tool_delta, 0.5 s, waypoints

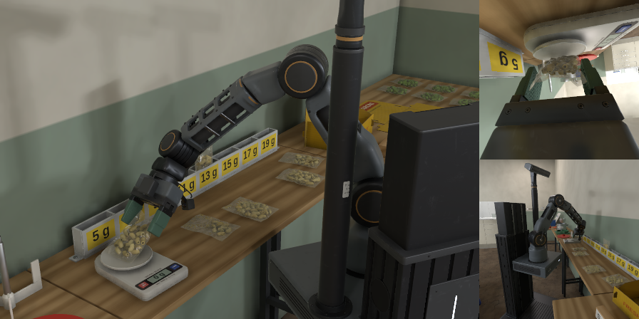R -212 672 1216, -41 71 -58, 81 0 -58, 68. Base. Camera 758, 0 39 92, 100 0 0

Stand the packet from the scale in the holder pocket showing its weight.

R471500492500544499499 B500500500
